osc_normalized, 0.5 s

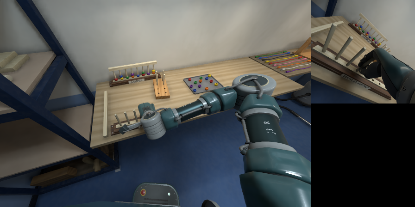R 439 80 948, 26 7 -96, 91 32 27, 0, tips 15 40 124, 25 54 125, 5 51 123, -10 42 59, -21 41 54. Base. Camera 129 1 1418, 65 4 -76, 5 -100 0

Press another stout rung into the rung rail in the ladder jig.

[-0.011, -0.002, -0.159, 0.000, 0.000, 0.000, 1.00, -0.005, -0.042, 0.008, 0.007, 0.030, 0.007, -0.007, 0.008, -0.006, 0.000, 0.000, 0.000, 0.000, 0.000, 0.000, 0.000, 0.000, 0.000]
